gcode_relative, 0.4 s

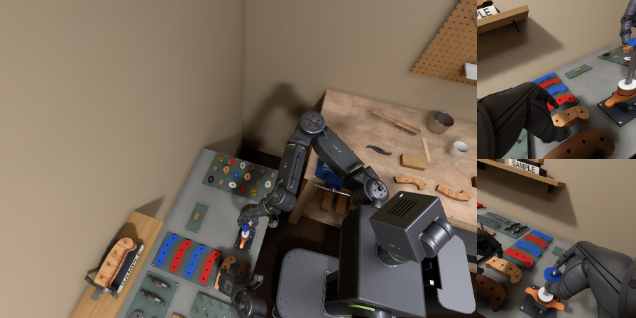R 459 -39 158, 5 42 -90, 100 -9 1, 14, tips 13 21 104, 13 57 105, 5 38 53, -9 36 47, -18 35 42. L 475 123 83, 0 -40 -92, -99 12 -5, 24, tips 13 -14 104, 13 -64 106, 6 -36 62, -8 -34 55, -18 -33 50. Base. Camera 409 237 1122, 14 -50 -86, -97 -25 -1

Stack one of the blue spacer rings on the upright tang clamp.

T1 G91 G1 X-0.4 Y0.1 Z-54.4 A0.0 B0.0 C0.0 S0.2
